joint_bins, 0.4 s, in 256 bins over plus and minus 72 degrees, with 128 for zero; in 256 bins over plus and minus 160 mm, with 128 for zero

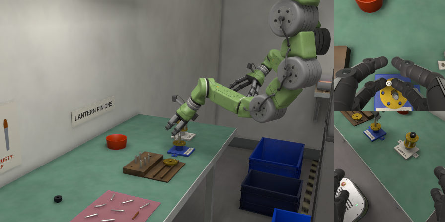R joints 66 -60 88 70 106 -146 44, 321 -317 1017, 52 52 -68, 76 -64 8, 126, tips 18 -74 147, 18 74 147, -18 74 147, -18 -74 147. L joints -30 -15 40 74 6 -80 142, 546 5 900, 58 -3 -81, -6 -100 0, 5, tips 18 10 146, 18 -10 147, -18 -11 147, -18 10 147. Torso joints 805. Base. Camera 4 1413 1407, 36 -89 -27, -92 -38 2

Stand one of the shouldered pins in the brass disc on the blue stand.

128 128 128 128 128 128 128 255 128 128 128 128 128 128 128 128 128 128 128 128 128 128 127 127 127 130 128 9 128 128 128 128 128 128 128 129 128 128 127 128 128 128 128 128
